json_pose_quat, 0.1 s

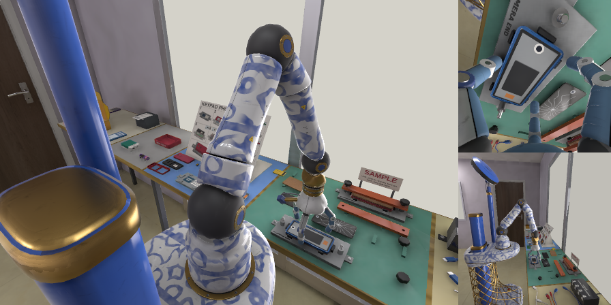R 386 -108 31, 2 -5 -100, 100 -4 2, 105, tips 0 -61 146, 52 30 146, -52 30 147. Base. Camera -211 -231 623, 71 51 -48, 57 -82 -3
{"arm": {"position": [0.386, -0.108, 0.031], "rotation": [0.027, 0.722, 0.692, -0.010], "gripper": 0.105, "thumb": [0.000, -0.061, 0.146], "index": [0.052, 0.030, 0.146], "middle": [-0.052, 0.030, 0.147]}, "base": [0.000, 0.000, 0.000]}

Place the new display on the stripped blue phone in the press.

{"arm": {"position": [0.386, -0.108, 0.040], "gripper": 0.104, "middle": [-0.052, 0.030, 0.146]}}
